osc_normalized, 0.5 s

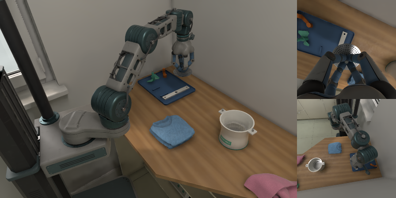R 631 166 174, 0 0 -100, -22 -98 0, 6, tips 0 -12 157, 13 0 157, 0 13 157, -13 0 157. Base. Camera 129 -781 793, 24 76 -60, 93 -36 -8

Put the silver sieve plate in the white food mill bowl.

[0.078, -0.736, 0.015, 0.000, 0.000, 0.000, 1.00, 0.000, 0.000, 0.000, 0.000, 0.000, 0.000, 0.000, 0.000, 0.000, 0.000, 0.000, 0.000, 0.000, 0.000, 0.000]
